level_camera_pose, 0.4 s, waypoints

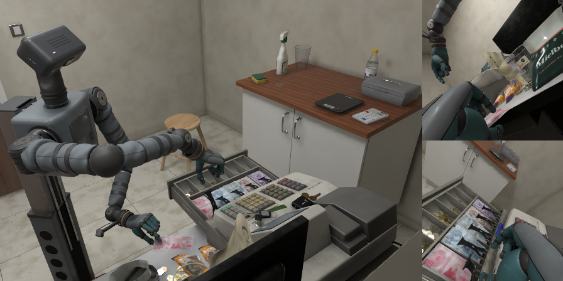R -31 694 958, 0 100 0, 84 0 55, 30, tips 15 16 124, 15 78 126, 6 43 74, -10 40 66, -21 39 60. L -235 918 892, 71 57 -41, -49 82 29, 12, tips 15 -28 124, 15 -67 125, 6 -43 74, -10 -40 66, -22 -39 60. Camera 922, -2 50 87, 100 4 0
R492673490500600500584500555030t500500500i500500500m500500500r500500500l500500500 L441730473571557459451582529012t500500500i500500500m500500500r500500500l500500500

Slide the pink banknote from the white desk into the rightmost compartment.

R492673489500600500584500555030t500499500l500500499 L441730473571557459450582529003t500494500i500506500r500500499
